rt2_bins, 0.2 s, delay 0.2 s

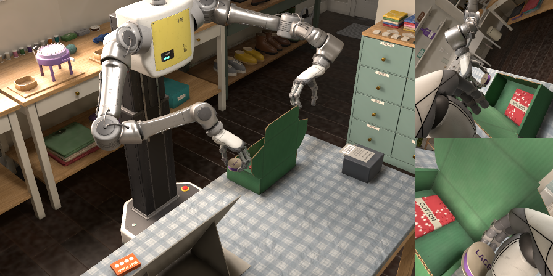R 618 -203 988, 2 0 -100, 94 34 2, 46, tips 14 22 134, 25 85 135, 6 84 136, -12 79 131. L 698 122 1126, 22 -21 -95, 41 91 -11, 60, tips 12 -13 134, 25 -89 136, 6 -89 136, -11 -89 131. Base. Camera 1545 -1327 2059, -57 61 -55, 74 67 -4

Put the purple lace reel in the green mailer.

0 135 142 105 128 128 128 178 128 128 128 128 128 128 128 128 128 128 128 128 128 128 128 128 128 128 107 128 128 128 128 128 128 128 128 128 128 128 128 128 128 128
